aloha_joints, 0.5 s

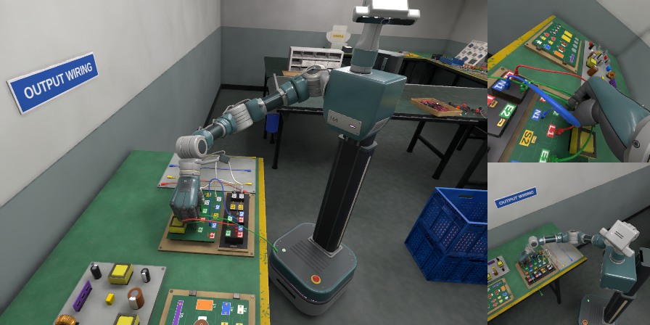R joints 62 25 -56 65 74 -58 -14, 690 -41 857, -3 14 -99, 74 67 7, 0, tips 14 38 125, 16 53 126, 7 44 66, -10 40 59, -21 40 53. Torso joints 654. Base. Camera 942 457 1425, -55 -64 -54, -78 62 5
[1.078, 0.433, -0.972, 1.127, 1.290, -1.012, -0.244, 0.00, 0.014, 0.038, 0.125, 0.016, 0.053, 0.126, 0.007, 0.044, 0.066, -0.010, 0.040, 0.059, -0.021, 0.040, 0.053, 0.654, 0.000, 0.000, 0.000]

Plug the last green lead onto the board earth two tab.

[1.065, 0.428, -0.977, 1.113, 1.288, -1.005, -0.254, 0.00, 0.016, 0.052, 0.121, 0.019, 0.039, 0.121, 0.007, 0.045, 0.062, -0.010, 0.041, 0.057, -0.021, 0.041, 0.051, 0.653, 0.000, 0.000, 0.000]
